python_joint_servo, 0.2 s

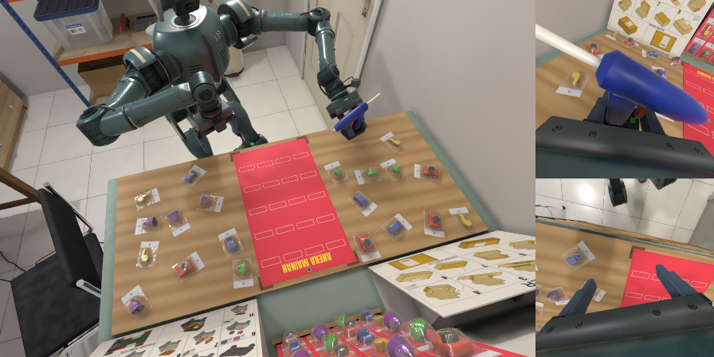R joints 112 48 -90 110 -72 99 -111, 410 -191 977, 3 0 -100, 10 100 0, 104. L joints 91 43 -94 90 -137 42 59, 687 183 933, 86 -18 -48, -21 -98 1, 46. Torso joints 271. Base. Camera 942 -451 1661, -40 33 -86, 70 71 -5
right.servo_j([1.947, 0.842, -1.573, 1.925, -1.265, 1.727, -1.939])
right.gripper.move(0.104)
left.servo_j([1.593, 0.752, -1.642, 1.571, -2.397, 0.730, 1.027])
left.gripper.move(0.046)
torso.move(0.271)
base.move(0.000, 0.000, 0.000)

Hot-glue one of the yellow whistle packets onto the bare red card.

right.servo_j([1.956, 0.982, -1.627, 1.906, -1.335, 1.714, -2.004])
right.gripper.move(0.101)
left.servo_j([1.664, 0.725, -1.692, 1.566, -2.293, 0.710, 0.908])
left.gripper.move(0.044)
